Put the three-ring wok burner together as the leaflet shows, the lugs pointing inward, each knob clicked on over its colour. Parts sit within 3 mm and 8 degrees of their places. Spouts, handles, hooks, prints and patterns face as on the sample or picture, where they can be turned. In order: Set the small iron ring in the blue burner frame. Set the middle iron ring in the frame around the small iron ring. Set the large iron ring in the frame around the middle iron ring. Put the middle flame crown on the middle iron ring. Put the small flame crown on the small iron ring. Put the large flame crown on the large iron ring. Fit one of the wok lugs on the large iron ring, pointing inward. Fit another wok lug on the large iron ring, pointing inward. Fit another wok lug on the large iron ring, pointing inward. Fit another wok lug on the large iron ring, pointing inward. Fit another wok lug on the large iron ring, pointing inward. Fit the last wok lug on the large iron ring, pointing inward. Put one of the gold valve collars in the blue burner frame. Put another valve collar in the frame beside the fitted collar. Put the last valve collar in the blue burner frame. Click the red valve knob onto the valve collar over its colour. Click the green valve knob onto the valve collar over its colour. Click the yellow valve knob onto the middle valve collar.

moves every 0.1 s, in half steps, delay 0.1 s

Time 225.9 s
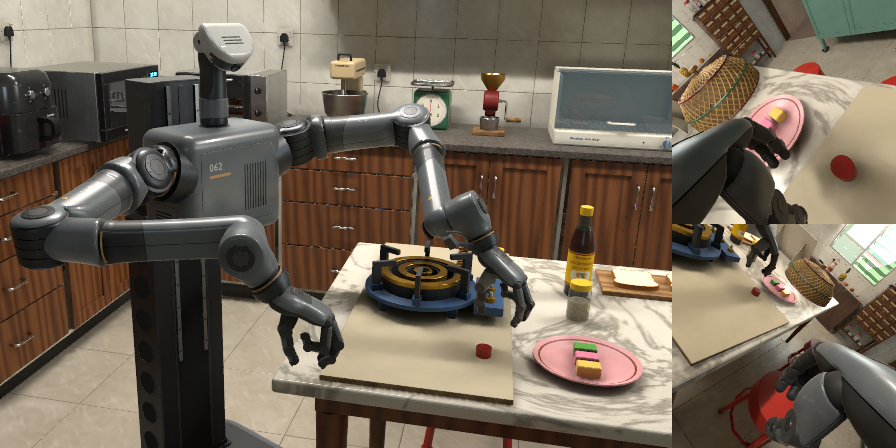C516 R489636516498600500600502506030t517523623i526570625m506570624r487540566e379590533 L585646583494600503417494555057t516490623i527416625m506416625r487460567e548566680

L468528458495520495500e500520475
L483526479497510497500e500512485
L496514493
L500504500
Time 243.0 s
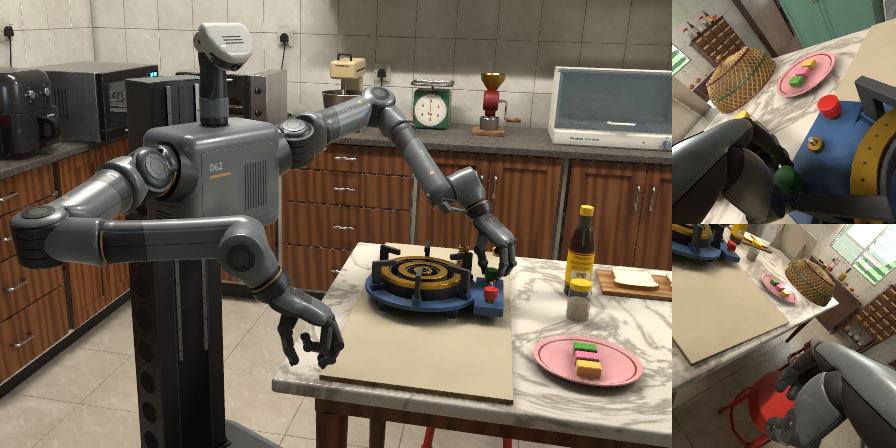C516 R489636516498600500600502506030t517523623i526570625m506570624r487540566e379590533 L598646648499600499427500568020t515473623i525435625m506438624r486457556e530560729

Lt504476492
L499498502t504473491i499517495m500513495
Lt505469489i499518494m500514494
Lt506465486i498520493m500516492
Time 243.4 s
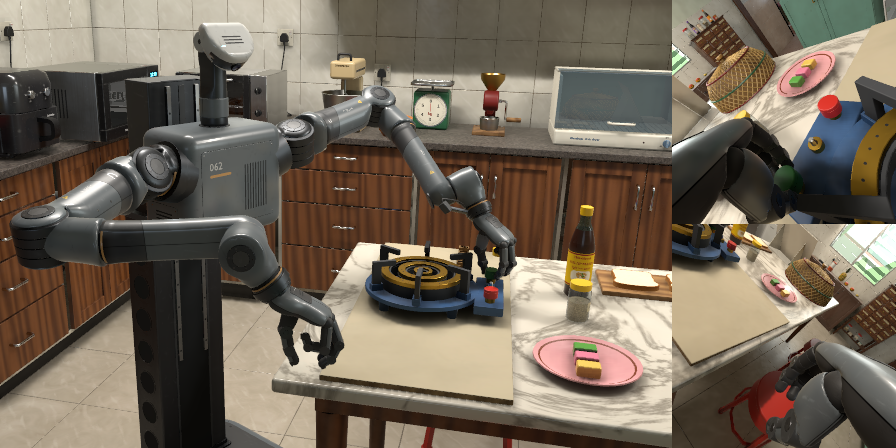C516 R489636516498600500600502506030t517523623i526570625m506570624r487540566e379590533 L598645648499600499427500568021t515474623i525435625m506438624r486457556e530560729

hold
Lt505466486
Lt505467487
hold
L499504502
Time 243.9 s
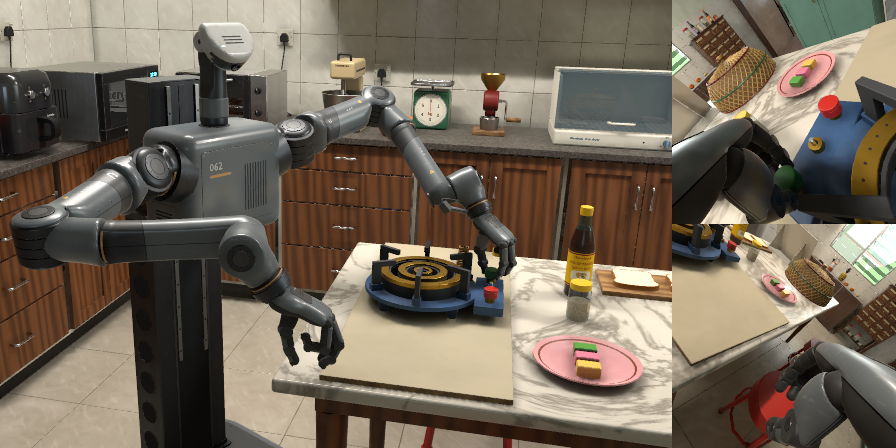C516 R489636516498600500600502506030t517523623i526570625m506570624r487540566e379590533 L598645648499600499427500568020t515473623i525435625m506438624r486457556e530560729

L499510502
L498514501
L498518501
R500500500 L498524501
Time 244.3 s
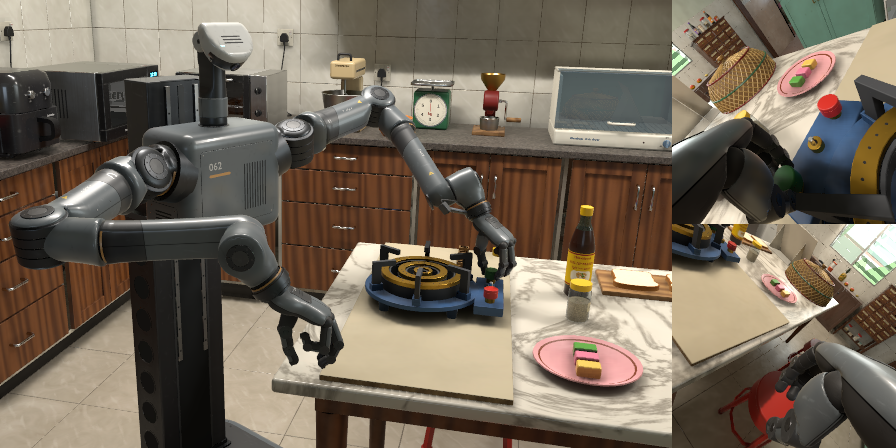C516 R489636516498600500600502506030t517523623i526570625m506570624r487540566e379590533 L598646648500600499427501568020t515473623i525435625m506438624r486457556e530560729

L498528501
L498532501
L498536501t506465486m500515493
L499536502
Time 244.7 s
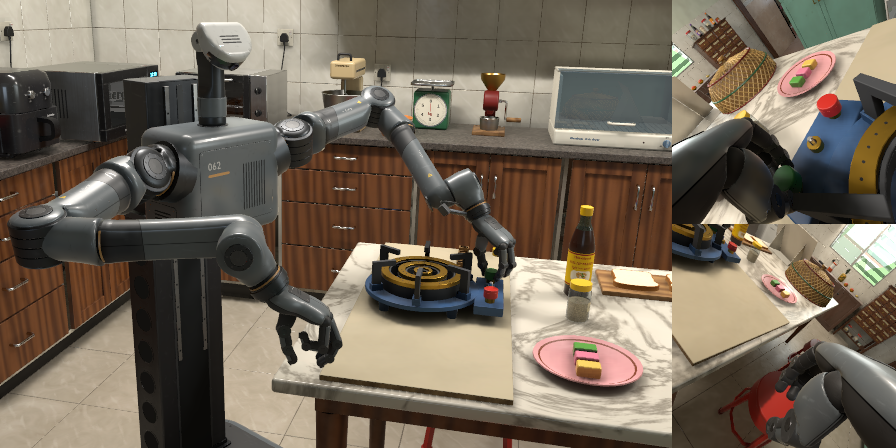C516 R488636517499600500600501506030t517523623i526570625m506570624r487540566e379590533 L598647648501600498427502568020t514474623i525436625m506439623r486457556e530560729

hold
hold
L497522503
L497512503
L498504501
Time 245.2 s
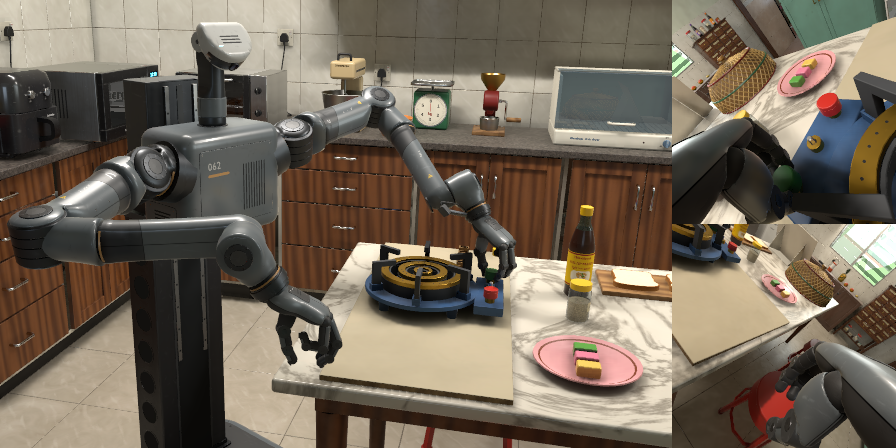C516 R488636517499600500600501506030t517523623i526570625m506570624r487540566e379590533 L598647648501600498427502568020t514474623i525436624m506439622r486457556e531560729

L498498501t507463485
L498496501
R502500501 L497496503
Lt507465486
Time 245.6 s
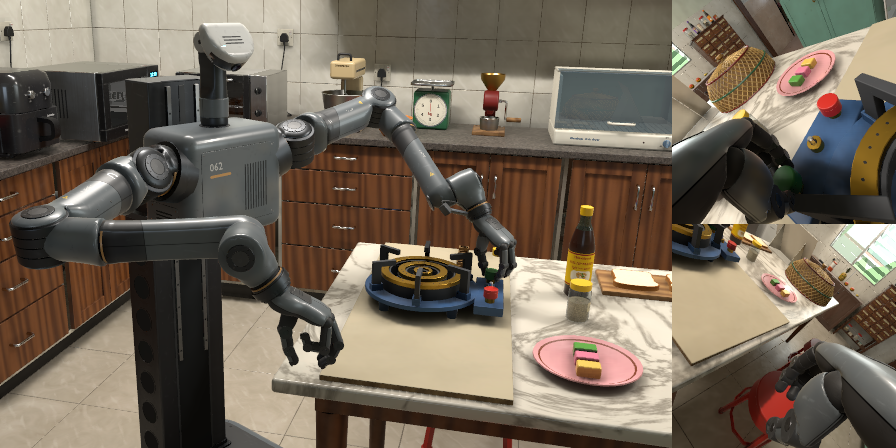C516 R489636516498600500600502506030t517523623i526570625m506570624r487540566e379590533 L598646648499600499427500568020t514474623i525436625m506439623r486457556e530560729

L498498501
Lt505474491i499515495m500511495
Lt501491498i500505499m500504499
L498500501t500501500i500499500m500499500
Lt500501500i500499500m500499500
Lt500501500i500499500m500499500
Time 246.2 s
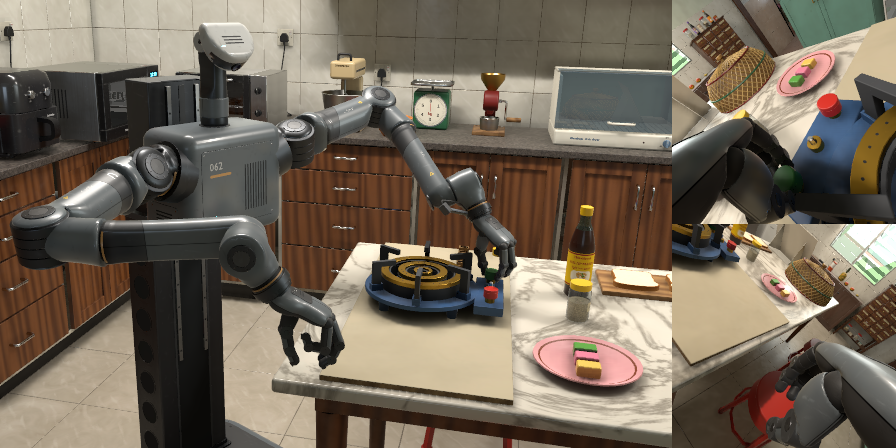C516 R489636516498600500600502506030t517523623i526570625m506570624r487540566e379590533 L598646648500600499427501568022t514475623i525434625m506437623r486457556e530560729

Lt500502500i500499500m500499500
Lt500505500i500495500m500495500r500501502
Lt502504500i501494499m500492500r500501505
R498498499 L499500498t502502500m500492501r500501505
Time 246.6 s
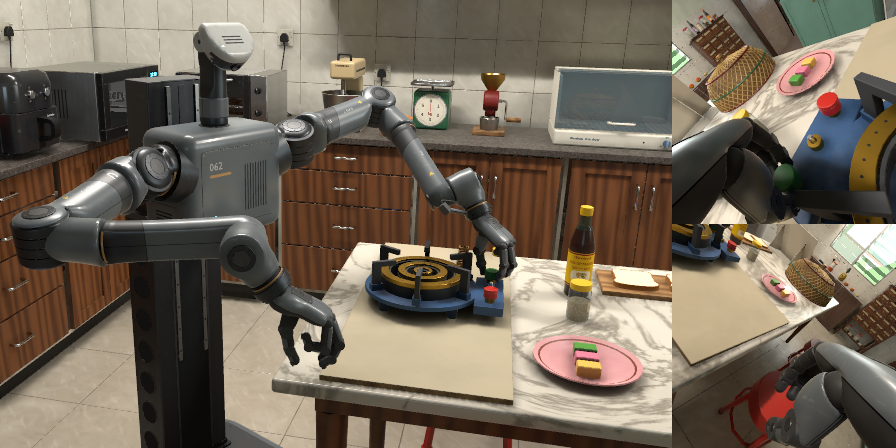C516 R489636516498600500600502506030t517523623i526570625m506570624r487540566e379590533 L597647648499600499427500568030t514478623i526430625m506433624r486457557e530560729

Lt503495500i499506499m500501501r500502508
R498500499 Lt502489500i499511500m500510501
Lt501489500i499511500m500511500
Lt501496499i500499499m500500499
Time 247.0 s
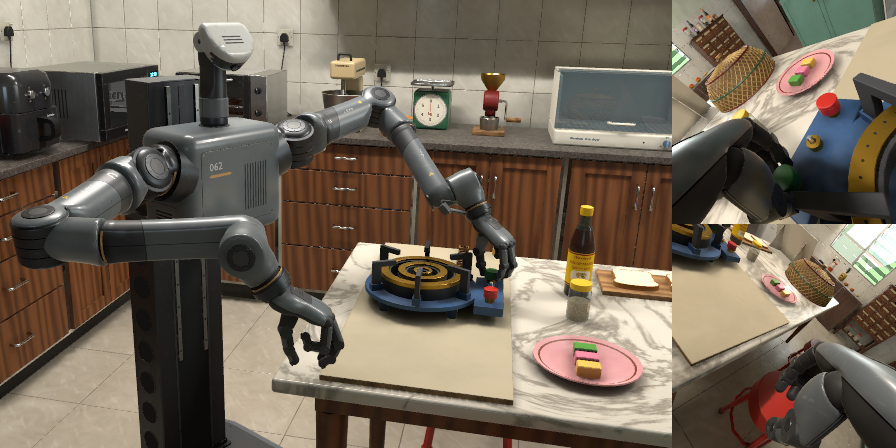C516 R489636516498600500600502506030t517523623i526570625m506570624r487540566e379590533 L597646648499600499427500568024t517474624i525433625m506434625r487460566e530560729

L500500500t502483495i500505498m500503497r500500498
Lt504471489i499512495m500509494r500500497
Lt503474491m500509496
Lt504472490i499514496m500510496r500500497
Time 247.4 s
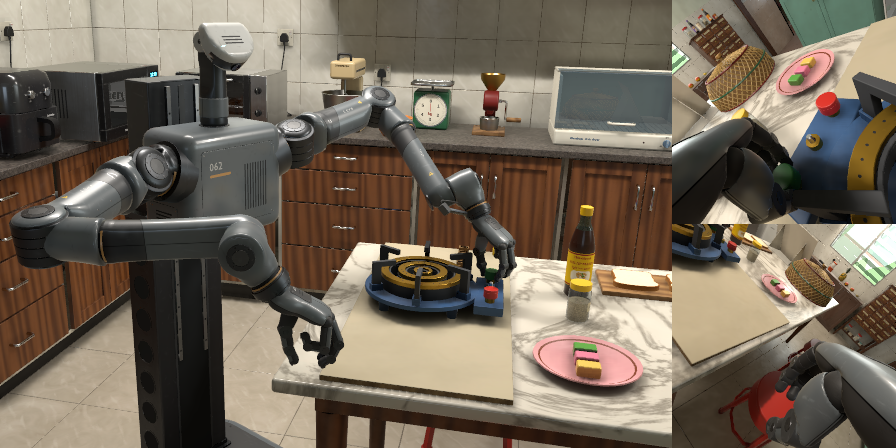C516 R489636517498600500600502506030t517523623i526570625m506570624r487540566e379590533 L597647648499600499427500568022t516472623i525432624m506435623r487460564e530560729

Lt504470488i499516495m500511495r500500497
Lt505468487m500512495
Lt505465485i498519494m500515494r500500497
hold
Lr500499497
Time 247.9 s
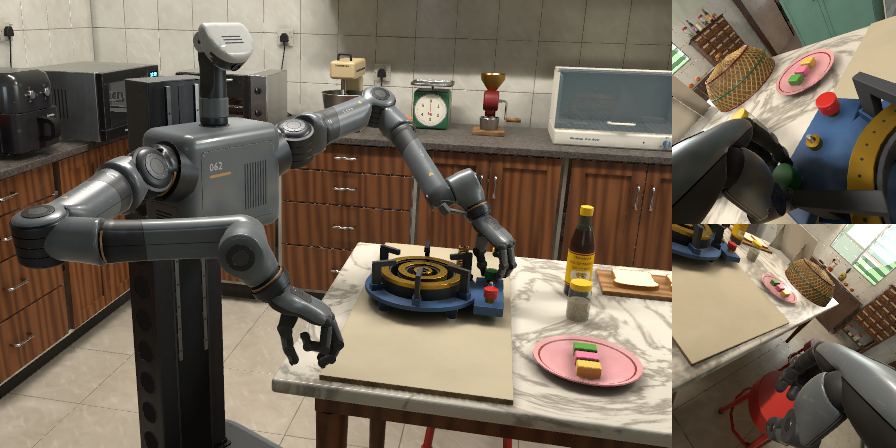C516 R489636516498600500600502506030t517523623i526570625m506570624r487540566e379590533 L597647648499600499427500568021t516471623i525433624m506435623r487460560e530560729

hold
L502496499
Lr500499499
hold
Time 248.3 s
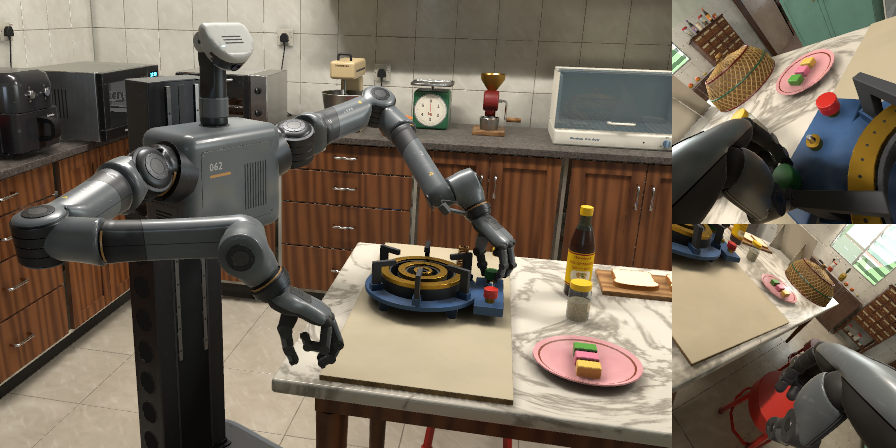C516 R489636516498600500600502506030t517523623i526570625m506570624r487540566e379590533 L597647648499600499427500568021t516472623i525433624m506436623r487458557e530560729

hold
L502498499t503481494i499510497m500507497
R502500501 L502500501t500501500i500501500m500501500
Li500499500m500499500
Lt500501500i500498500m500498500
L500502500t500501500i500498500m500498500
Lt500501500i500497500m500497500
Lt500508499i501493500m500492500r500501504
Lt501508500i501494500m500493501r500501505
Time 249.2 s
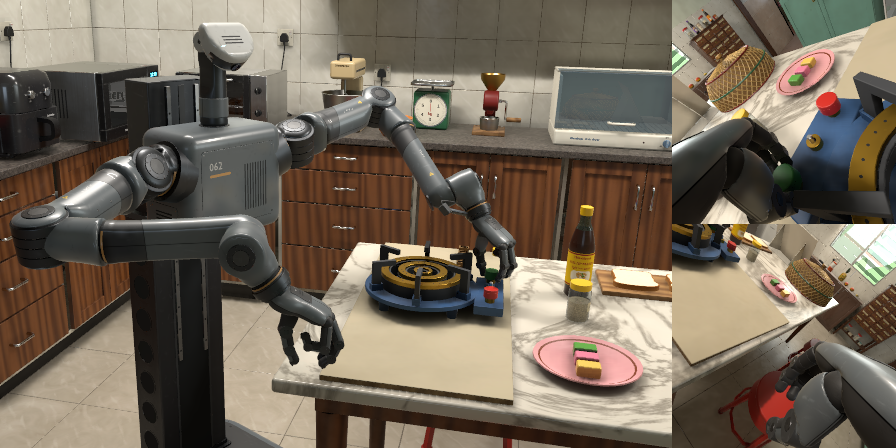C516 R489636516498600500600502506030t517523623i526570625m506570624r487540566e379590533 L597647648499600499427500568027t516475623i526430624m506433624r487458557e530560729

Lt501505500i500497500m500494501r500501505
Lr500501505
L500490500t500504500i500496500m500494500r500501505
L500476500t500508500i501492500m500491500
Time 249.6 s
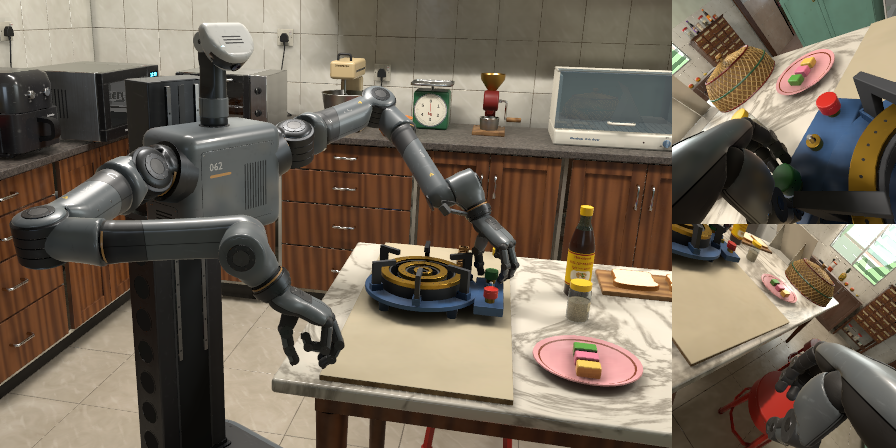C516 R489636516498600500600502506030t517523623i526570625m506570624r487540566e379590533 L597647648499600499427500568040t517482623i526425624m506425625r487459563e530560729

L502458509500498500500
L506442522500492500500
L512442547500486500500
L522454572500478500500
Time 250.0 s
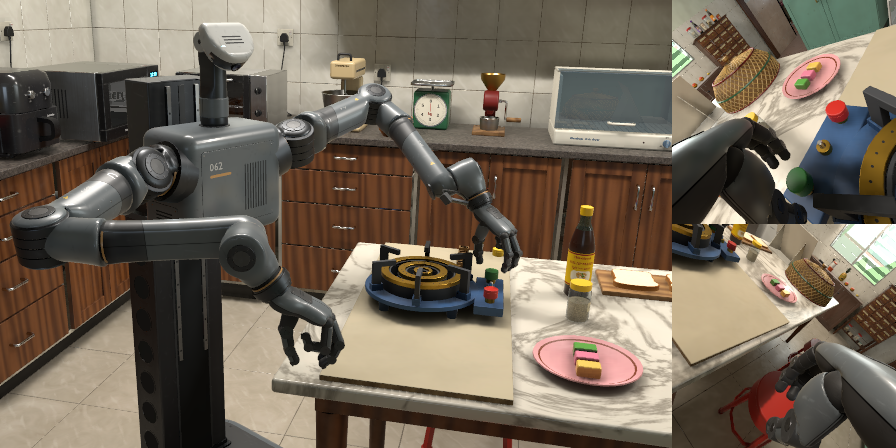C516 R489636516498600500600502506030t517523623i526570625m506570624r487540566e379590533 L598639650499600499425500566055t517489623i527417624m506417625r487460566e527558732

R498500499 L528474590500472500500
L530494597500468500500
R500500500 L532508599500466500500e471502523
L531516601500468500500
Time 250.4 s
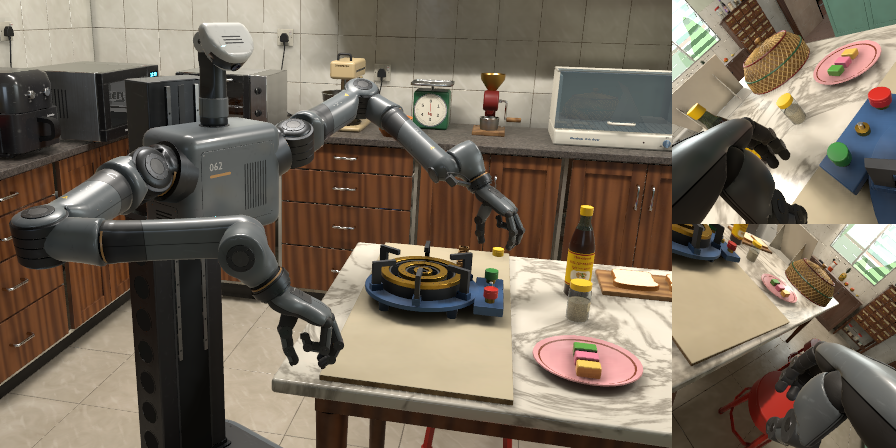C516 R489636516498600500600502506030t517523623i526570625m506570624r487540566e379590533 L603632668500600498413500550056t517490623i527417624m506417625r487460566e519556738

L532522599500468500500
L531530601502468501500
L530530599502468499500
L530530599501468498500
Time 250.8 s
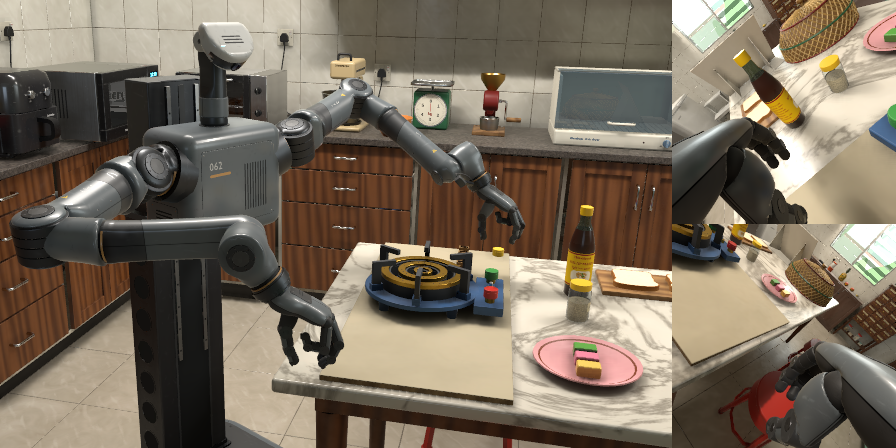C516 R489636516498600500600502506030t517523623i526570625m506570624r487540566e379590533 L610637690500600498404500528056t517490623i527417624m506417625r487460566e515556741

L530530599500468500500
L530530599500468500500
L530530591500470500500
L525532579502474501500
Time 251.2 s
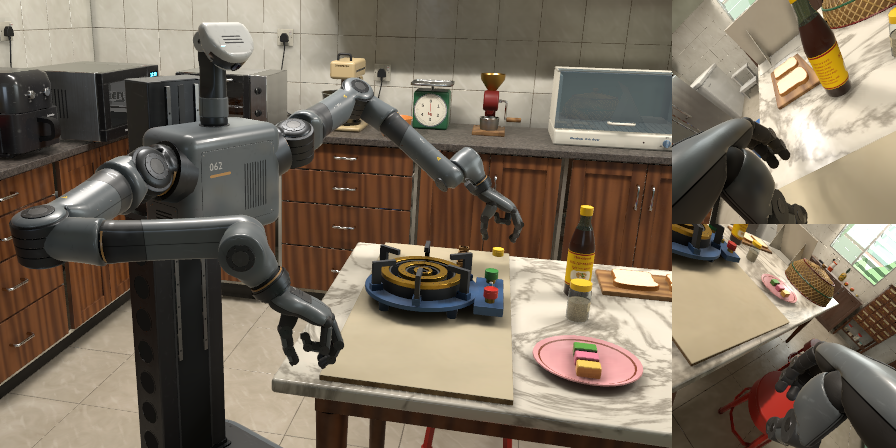C516 R489636516498600500600502506030t517523623i526570625m506570624r487540566e379590533 L617644712500600498400500503056t517490623i527417624m506417625r487460566e516556741

L518532558502480499500
L512530534501488498500
L506520518
L501508504
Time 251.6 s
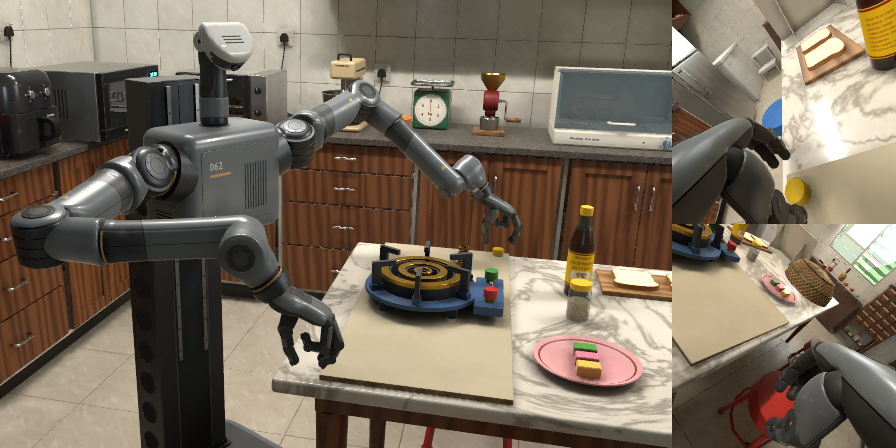C516 R489636516498600500600502506030t517523623i526570625m506570624r487540566e379590533 L621651725500600498401500488056t517490623i527417624m506417625r487460566e520558738

hold
hold
hold
L497514503t500493500i499506500m500506500
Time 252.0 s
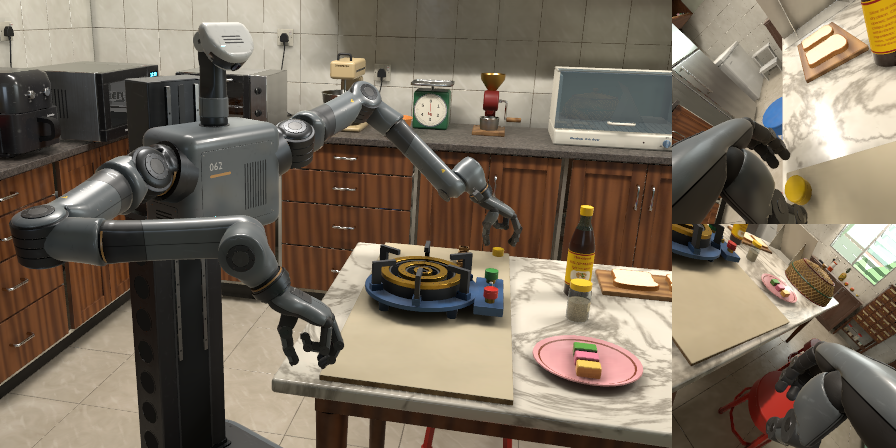C516 R489636516498600500600502506030t517523623i526570625m506570624r487540566e379590533 L621652725501600498401500488056t517490623i527417624m506417625r487460566e520558738

L497528505499498502500t500487500i499511500m500511500
L499532504t500487500i499512500m500512500
L501528498500500500500t500489500i499512500m500512500
L501516498t500491500i499511500m500512500
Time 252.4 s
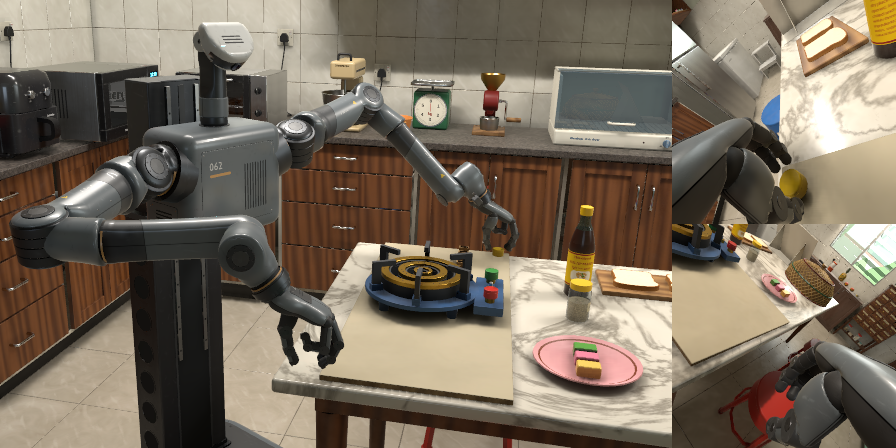C516 R489636516498600500600502506030t517523623i526570625m506570624r487540566e379590533 L621656726500600498401499487037t517480623i526427624m506426625r487460566e522559737

Lt500491500i499510500m500507500
Lt500504500i500498500m500502500
Lt502488497i500506498m500505497r500500499
Lt504473491i499513495m500512494r500500497
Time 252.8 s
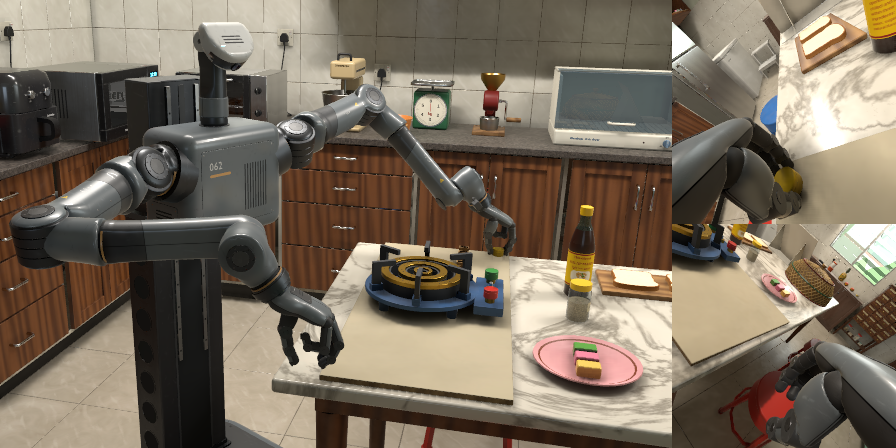C516 R489636516498600500600502506030t517523623i526570625m506570624r487540566e379590533 L621658726500600499401500487026t516476624i525433625m506434625r487460566e523560736

L500500500t504468488i499516495m500514494
Lt503476492i499513496m500510496r500500497
Lt502476492i499515496m500512496r500500497
Lt502475492m500513495r500500497
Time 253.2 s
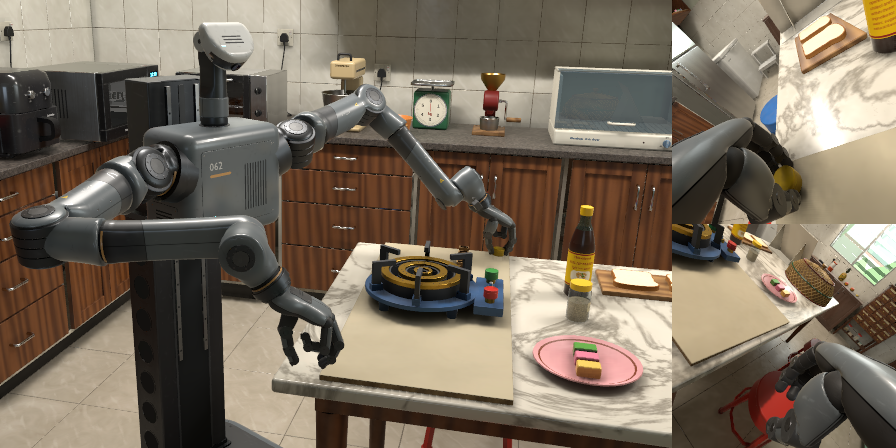C516 R489636516498600500600502506030t517523623i526570625m506570624r487540566e379590533 L621658726500600499401500487022t517473623i525433625m506435624r487460563e523560736

Li499516495r500500497
Lt503474491r500500497
hold
hold
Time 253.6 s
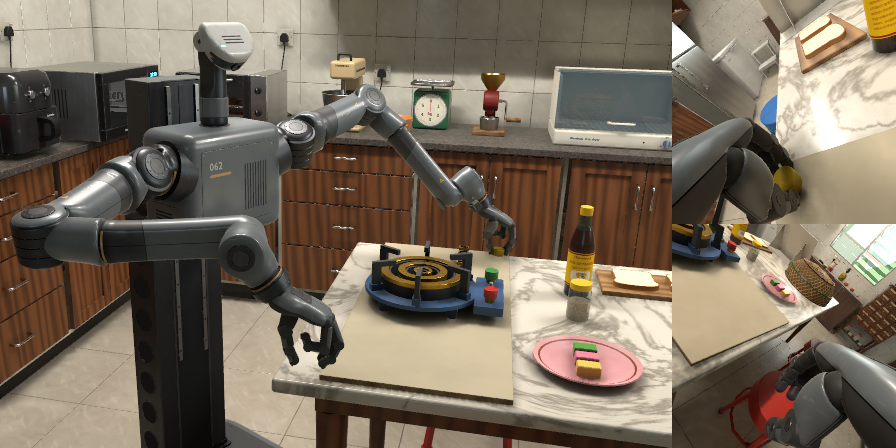C516 R489636516498600500600502506030t517523623i526570625m506570624r487540566e379590533 L621658726500600499401500487022t516473623i525434625m506435624r487460560e523560736

L499486498t504474491r500499498
L498472493
L491462473500504500500
L484462450502506501500r500498499
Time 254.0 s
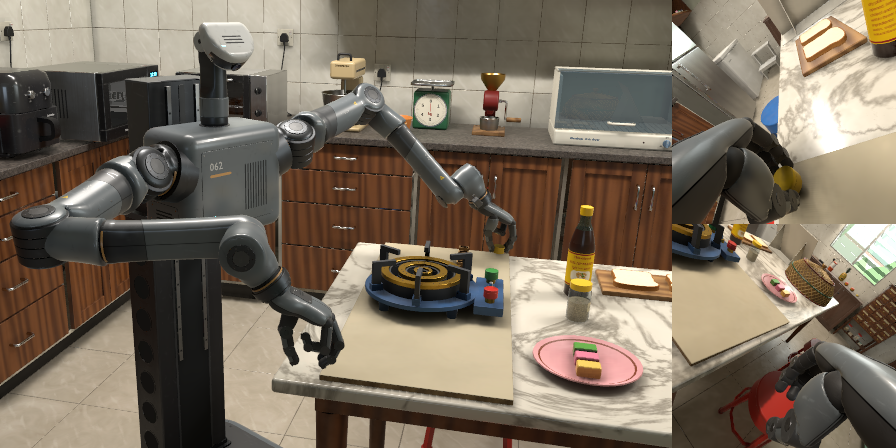C516 R489636516498600500600502506030t517523623i526570625m506570624r487540566e379590533 L621656725500600498401500487022t516473623i525434625m506435624r487459557e522559737

L477466424500508500500
L473472406500510500500
L471478399500512500500t504472490i499517495m500514494
L469478397499512502500t505469488i498518494m500516493
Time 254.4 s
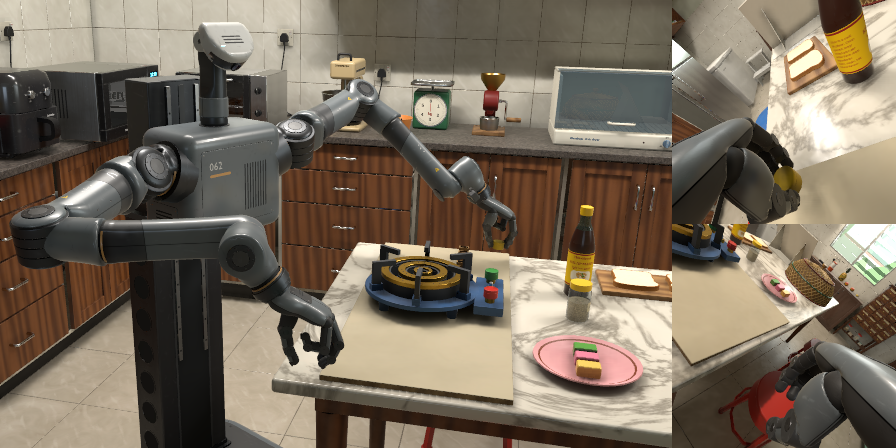C516 R489636516498600500600502506030t517523623i526570625m506570624r487540566e379590533 L616648710500600499400500493022t516473623i525434625m506435624r486457556e518557739

L469478397499510502500t505466486i498520493m500517492
L469478397500510500500
L471480399500512500500
L471480399499512502500
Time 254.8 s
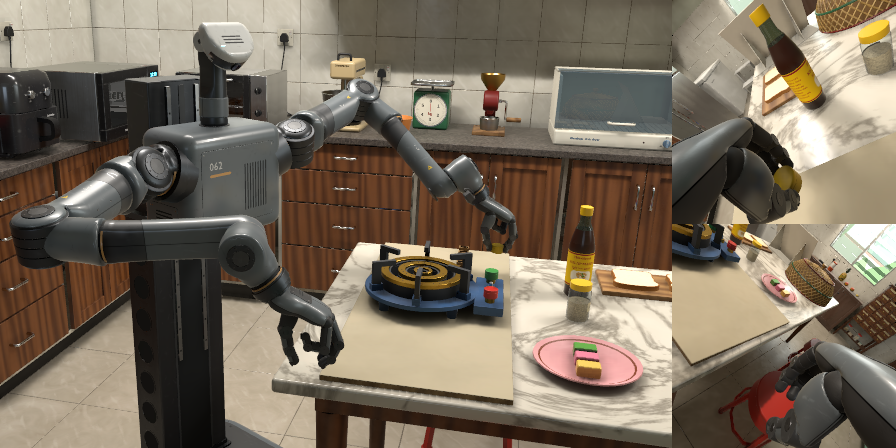C516 R489636516498600500600502506030t517523623i526570625m506570624r487540566e379590533 L610644688500600499400500501021t516472623i525434625m506435624r486457556e519557738

L469478397499512502500
L469478399500512500500
L471478399500510500500
L471478399498510499500
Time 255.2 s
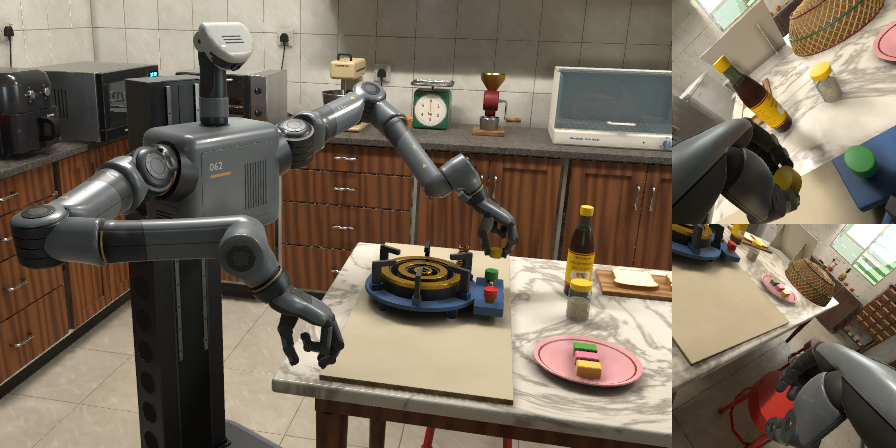C516 R489636516498600500600502506030t517523623i526570625m506570624r487540566e379590533 L603639665499600499401499511021t516472623i525434625m506435624r486457556e525558734

L469482397498512499500e536498458
L471490399500512500500
L476502411500510500500
L479520432499508502500
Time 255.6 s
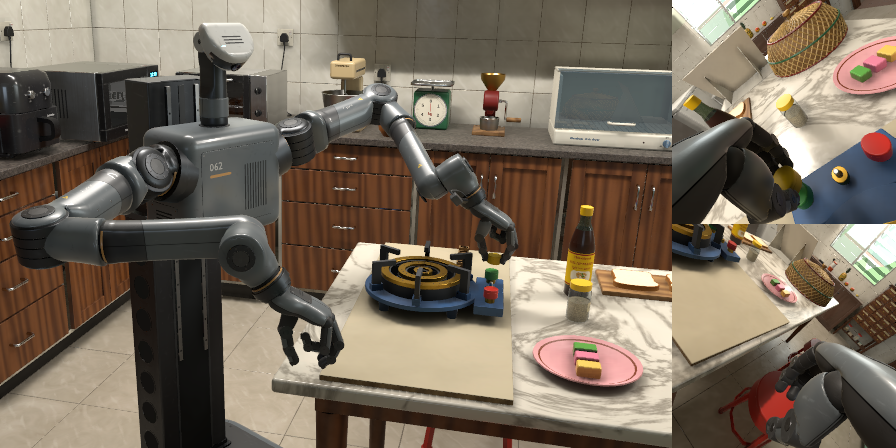C516 R489636516498600500600502506030t517523623i526570625m506570624r487540566e379590533 L597635643499600499402500519021t516472623i525434625m506435624r486457556e533558725

L488526460
L494528484
L499518498
hold
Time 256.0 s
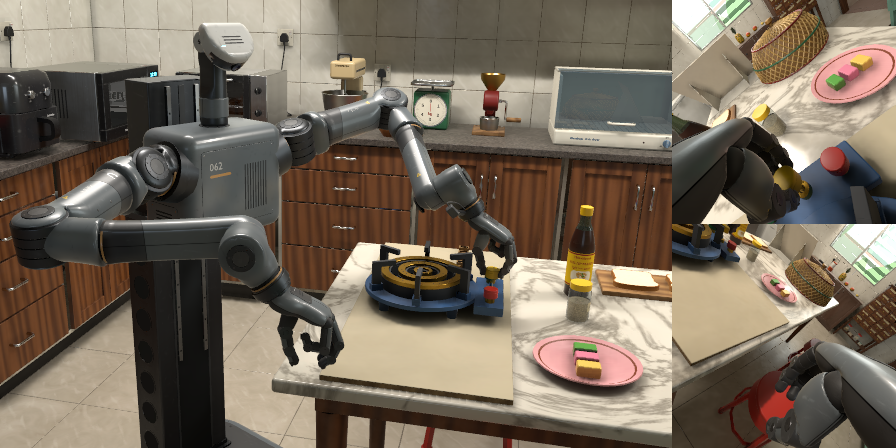C516 R489636516498600500600502506030t517523623i526570625m506570624r487540566e379590533 L594640633499600499403499522021t516472623i525434625m506435624r486457556e538560718

L500500500
hold
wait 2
L498506499
L498512499
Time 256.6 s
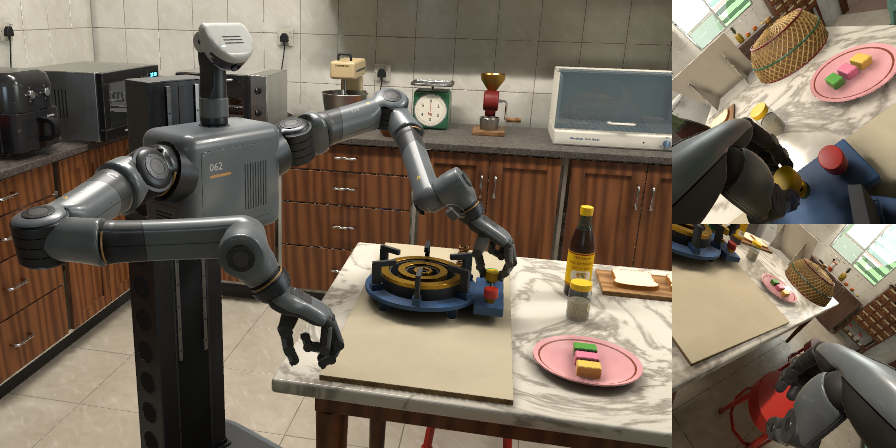C516 R489636516498600500600502506030t517523623i526570625m506570624r487540566e379590533 L594641633499600499402499522021t516472623i525434625m506435624r486457556e538560718

L498512499
L499510498
L500506500
hold
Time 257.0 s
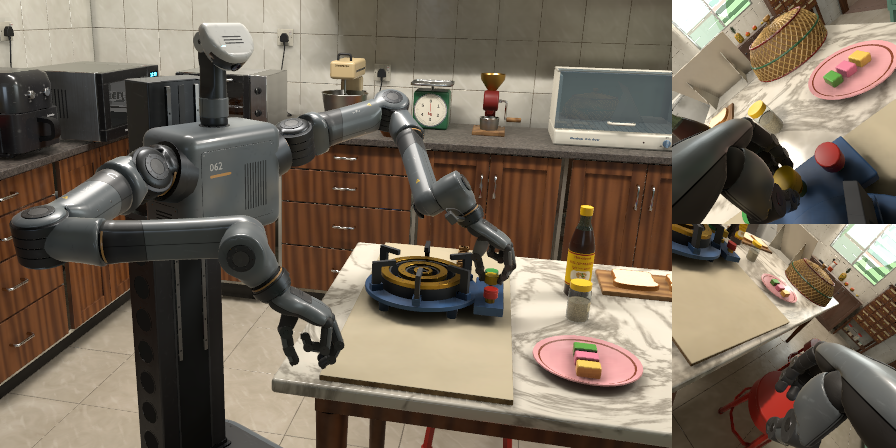C516 R489636516498600500600502506030t517523623i526570625m506570624r487540566e379590533 L594643633499600499402499522021t516472623i525434625m506435624r486457556e538561718

hold
L498500499t506466486
hold
L500508500
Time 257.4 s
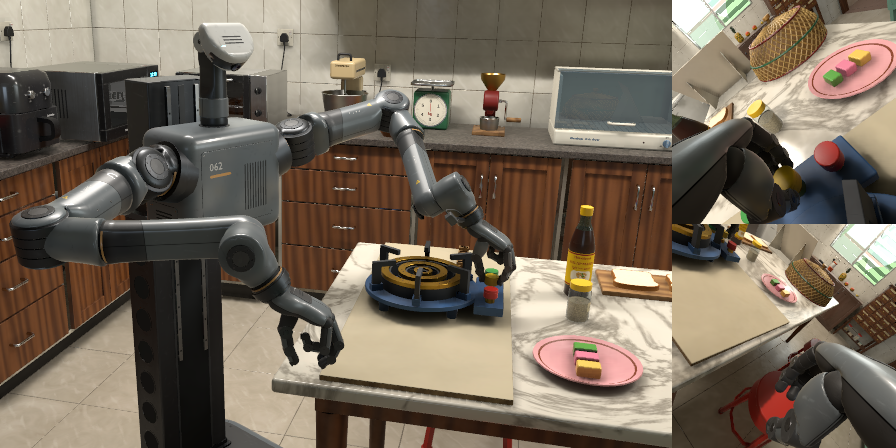C516 R489636516498600500600502506030t517523623i526570625m506570624r487540566e379590533 L593644633499600499402499522021t516472623i525434625m506435624r486457556e538561718

L500514500
L500516500
L498514499
L498518499
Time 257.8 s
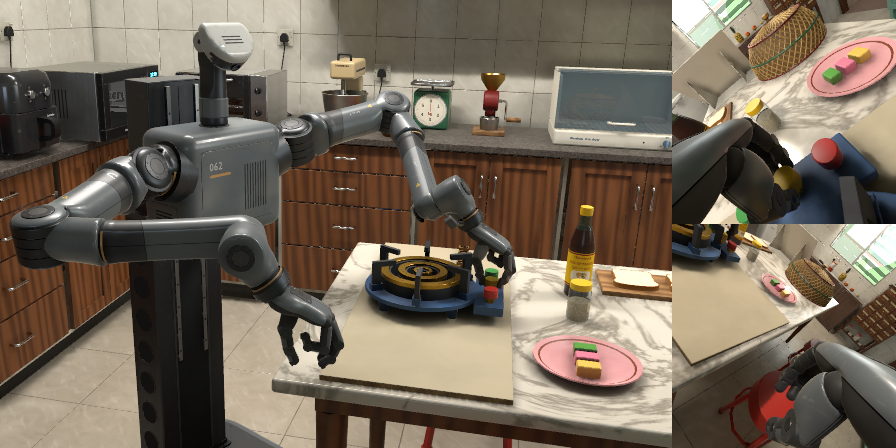C516 R489636516498600500600502506030t517523623i526570625m506570624r487540566e379590533 L594646633499600499402499522021t516472623i525434625m506435624r486457556e539562717

L500522500
L498526499
L498530499
L500530500501500502500
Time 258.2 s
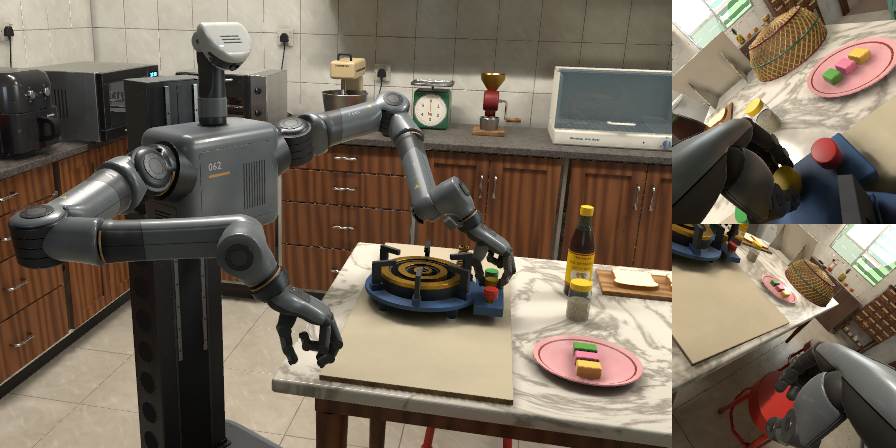C516 R488636517499600500600501506030t517523623i526570625m506570624r487540566e379590533 L594646633500600498402500522021t516473623i525434625m506436624r486457556e539562717

hold
hold
R505502497 L498520499
L498512499
L498504499
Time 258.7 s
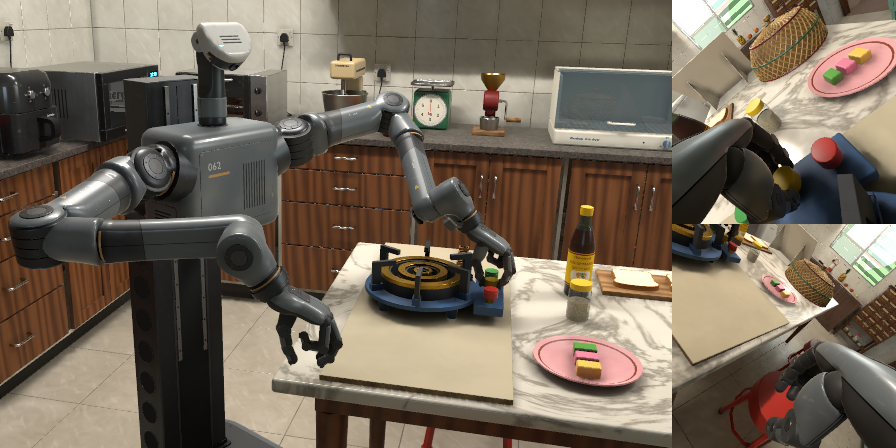C516 R488636517499600500600501506030t517523623i526570625m506570624r487540566e379590533 L594646633500600498402501522021t516473623i525435624m506436624r486457556e539562717

L498498499
L498496499
hold
R499500502 L498496499
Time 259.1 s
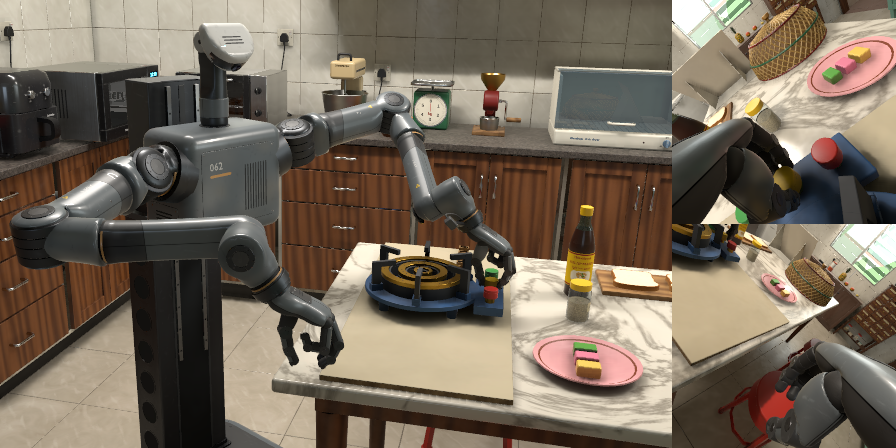C516 R489636516498600500600502506030t517523623i526570625m506570624r487540566e379590533 L594646633499600499402499522021t516473623i525434624m506435624r486457556e539562717

hold
R500500500 L498498499t503473491i499514496m500513495
Lt501491498i500505499m500505499
Lt500501500i500499500m500499500
L498500499t500501500m500499500
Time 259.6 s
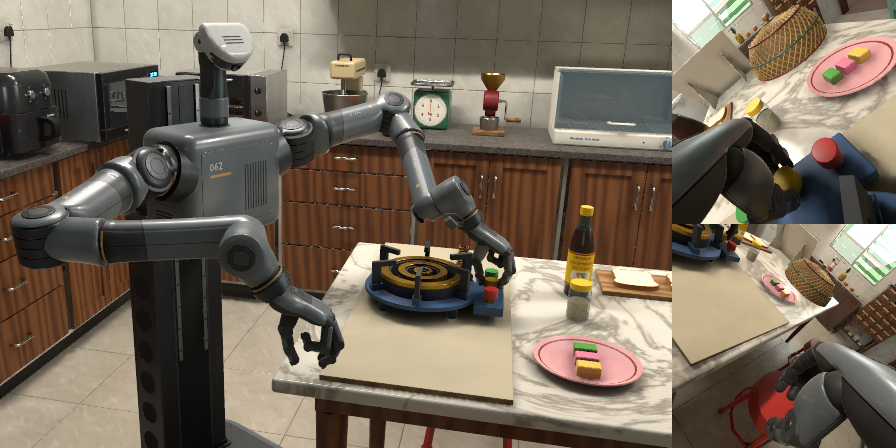C516 R489636516498600500600502506030t517523623i526570625m506570624r487540566e379590533 L594646633499600499402500522023t516474623i525433625m506435625r486457556e539562717

Lt500501500i500499500m500498500
Lt500502500i500498500m500498500
Lt500505500i500495500m500495500r500501502
Lm500494500r500501505
Lt501502500r500503506
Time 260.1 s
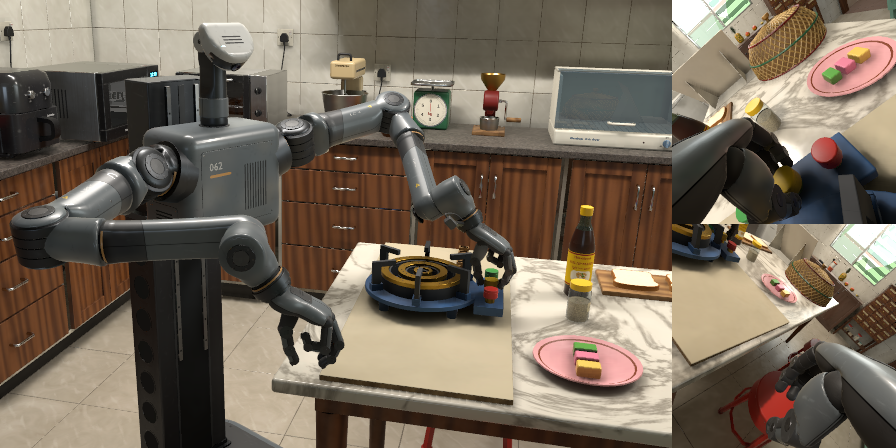C516 R489636516498600500600502506030t517523623i526570625m506570624r487540566e379590533 L593646633499600499402499522030t516477623i526430625m506431625r486457557e539562717

Li500500499m500498500r500502506
Li500501500r500501505
Lm500501500r500500504
hold
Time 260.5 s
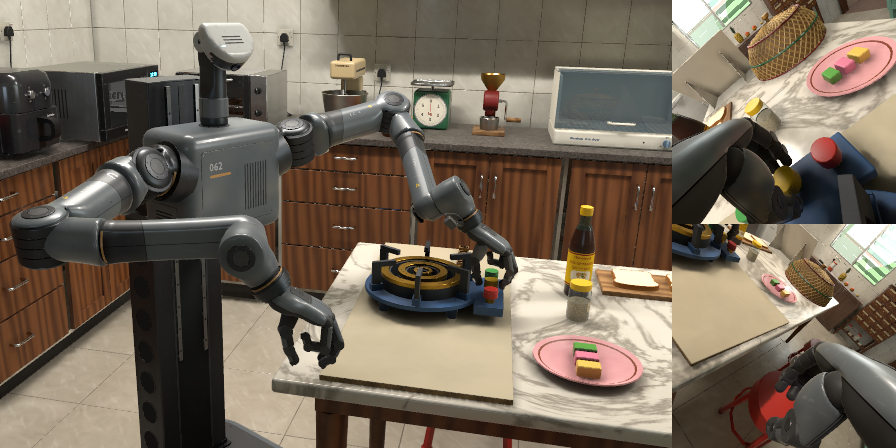C516 R489636516498600500600502506030t517523623i526570625m506570624r487540566e379590533 L593646633499600499403499522035t517479623i526428624m506427625r487460564e539562717

hold
L500486500t500506500i501494500m500494500
L502470501t500511500i501488500m500488500
L506448502t500516500i502484500m500484500
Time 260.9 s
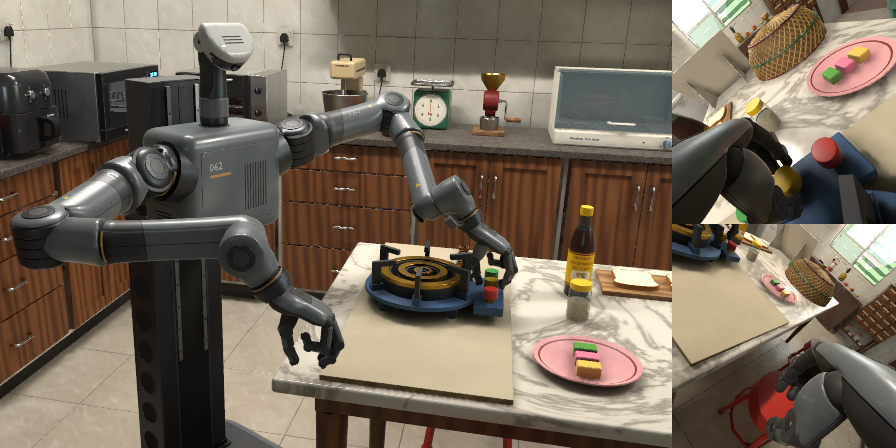C516 R489636516498600500600502506030t517523623i526570625m506570624r487540566e379590533 L593645633499600499402499522036t517480623i526427625m506427625r487460566e539562718

L512428503500502500500t500518500i502483500m500483500
L525418509500506500500t500518500i502483500m500483500
L542416513500510500500
L562430523500512500500
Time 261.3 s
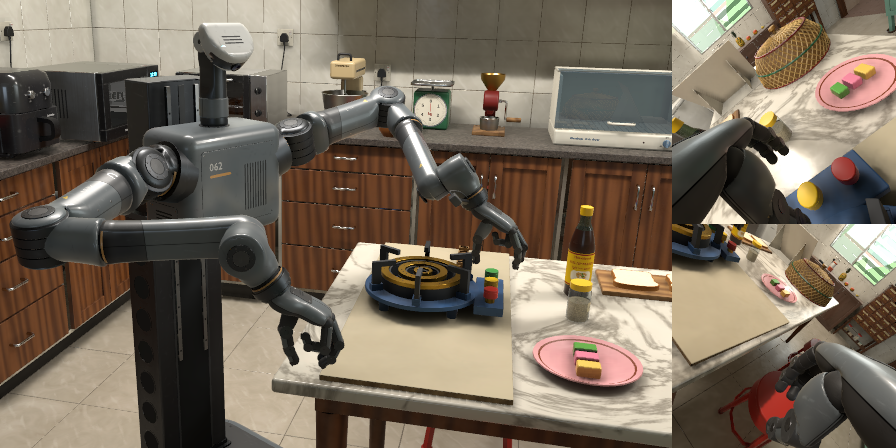C516 R489636516498600500600502506030t517523623i526570625m506570624r487540566e379590533 L596631634499600499403499524078t517500624i528406625m506406625r487460566e536558721

R500500500 L578448527500514500500e496486499
L589468532500516500500e506490487
L589486532500518500500
L573508528501516498500
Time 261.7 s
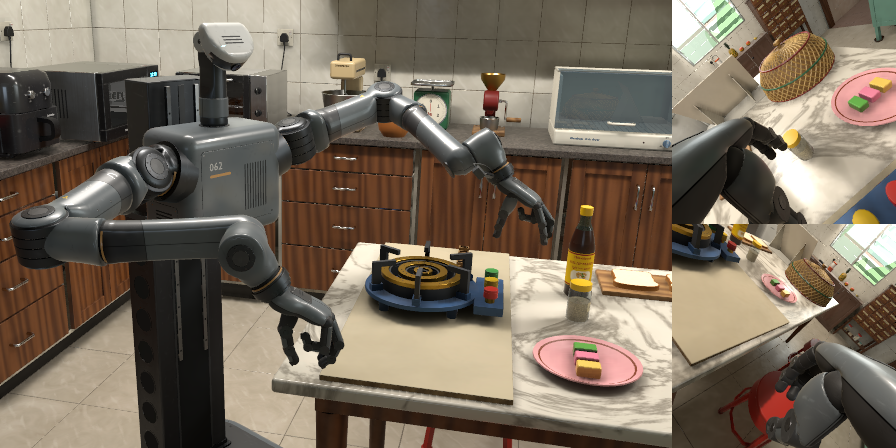C516 R489636516498600500600502506030t517523623i526570625m506570624r487540566e379590533 L612619639499600498406499534090t517507624i528400625m506400625r487460566e535556720

L556522521501512498500
L532528511
L513528506
L502516501
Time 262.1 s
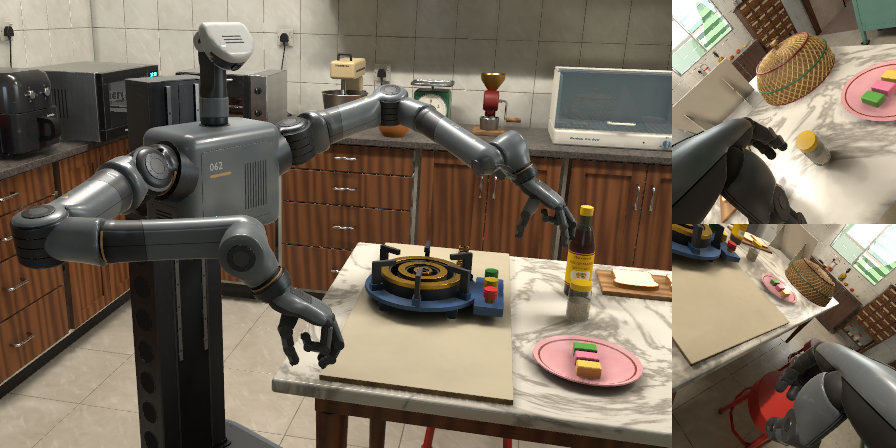C516 R489636516498600500600502506030t517523623i526570625m506570624r487540566e379590533 L625623644499600498410499543090t517507624i528400625m506400625r487460566e538557716

hold
L498500499
hold
hold
